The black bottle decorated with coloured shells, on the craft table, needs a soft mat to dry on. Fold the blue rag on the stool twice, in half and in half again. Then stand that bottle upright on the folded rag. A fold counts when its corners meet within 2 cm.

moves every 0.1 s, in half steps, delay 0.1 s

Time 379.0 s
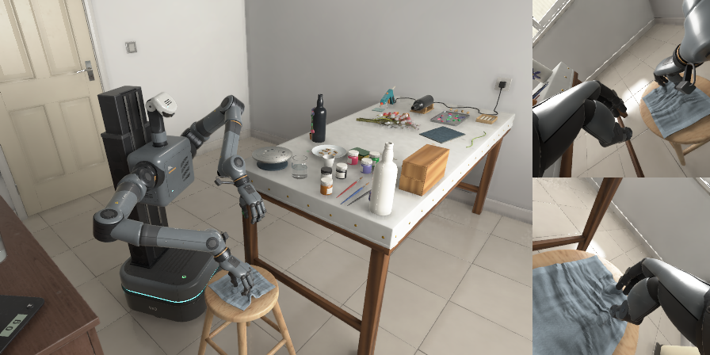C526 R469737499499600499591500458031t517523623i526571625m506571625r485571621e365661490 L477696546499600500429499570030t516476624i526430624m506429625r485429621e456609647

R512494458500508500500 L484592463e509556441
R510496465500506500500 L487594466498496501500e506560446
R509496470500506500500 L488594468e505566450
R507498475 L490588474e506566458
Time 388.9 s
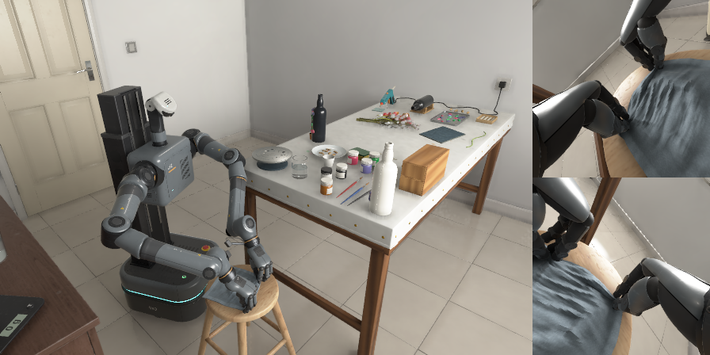C526 R475747487500600500595500468000t516535625i524551625m506551625r487548621e369669491 L486747519500600500434500575000t516464624i524447626m506448626r487452621e457662619

Rt506540480i498477489m500488494 Lt506461480i498525488m500512492
L501508502
Lm500513493
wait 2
R496498501 L499498503
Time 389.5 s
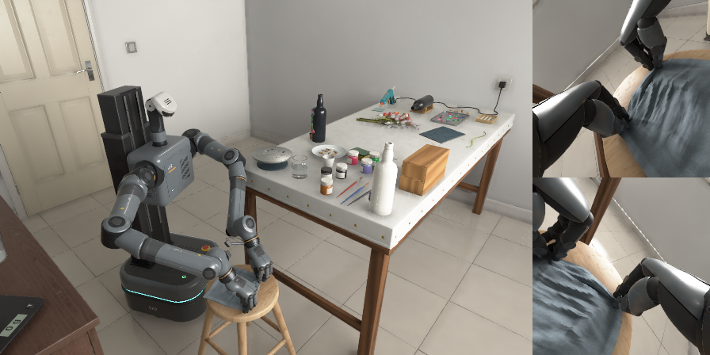C526 R475747487500600500595500468000t516537624i524551625m506550625r487548621e369669491 L486747519500600500434500575000t516462624i524448625m506447626r487452620e457662620

R490486503500502500500 L493488504502502499500
R478468509 L484470509
R465452515 L471456515
R452454521 L460456521
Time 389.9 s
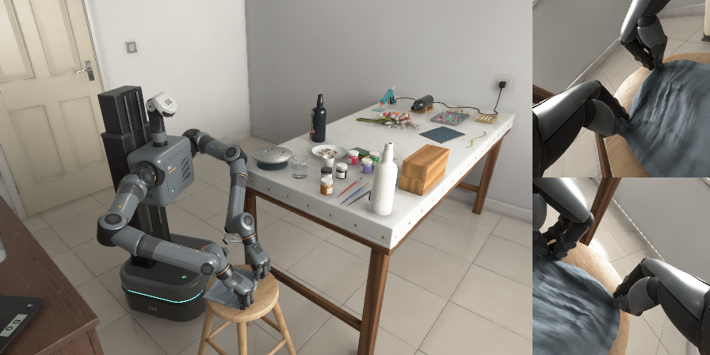C526 R472743488500600500595500467000t516537624i524551625m506550625r487548621e367666491 L484743520500600500435500576000t516462624i524448625m506447626r487452620e459659621

R444466524 L451466524
R439478527 L445476525e513464523
R437486528500500500500 L442486529e509472514
R436496528 L442498529e507478515
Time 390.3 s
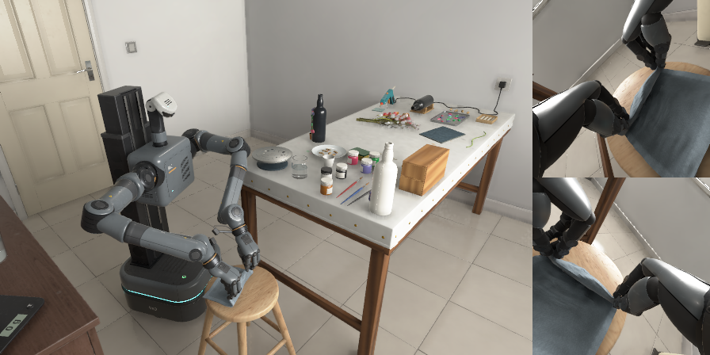C526 R459736493500600500594500467000t516537624i524551625m506550625r487548621e357653491 L473736525500600500435500576000t516462624i524448625m506447626r487453620e462650626

R437508526 L444508528
R443524524 L451524526
R452534521 L460536521
R467534515 L474536512
